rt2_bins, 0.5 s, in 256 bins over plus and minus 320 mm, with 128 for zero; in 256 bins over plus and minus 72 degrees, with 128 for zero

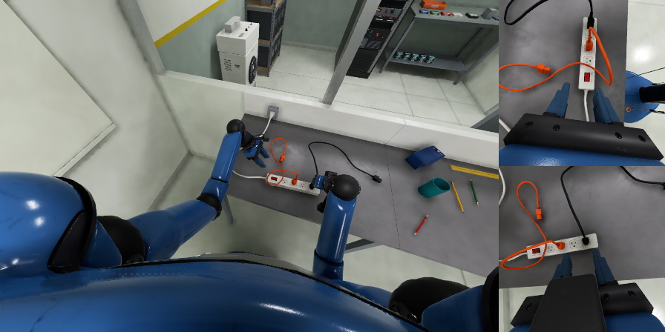R 474 -226 189, 53 -3 -85, -9 -100 -2, 42. L 568 22 155, -2 -57 -82, -98 17 -9, 45. Base. Camera 100 13 810, 54 10 -83, 17 -98 0

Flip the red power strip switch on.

0 128 128 128 128 128 128 141 125 114 114 130 133 116 255 128 128 128
